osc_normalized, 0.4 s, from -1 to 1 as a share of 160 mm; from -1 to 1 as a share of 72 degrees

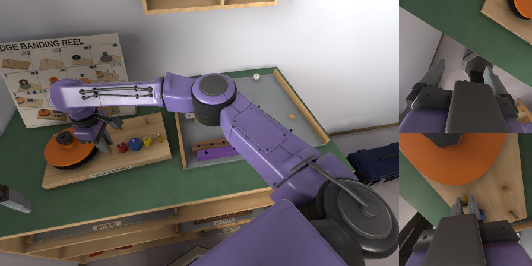R 566 39 874, 0 0 -100, 83 -56 0, 17. L 428 276 950, 0 0 -100, 0 -100 0, 94. Base. Head -31 52. Camera 114 -39 1383, 52 -32 -79, -52 -85 0

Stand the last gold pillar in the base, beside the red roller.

[-0.001, 0.000, -0.060, 0.000, 0.000, 0.000, 1.00, 0.000, 0.000, 0.000, 0.000, 0.000, 0.000, -1.00, 0.000, 0.000, 0.000, 0.000, 0.000]
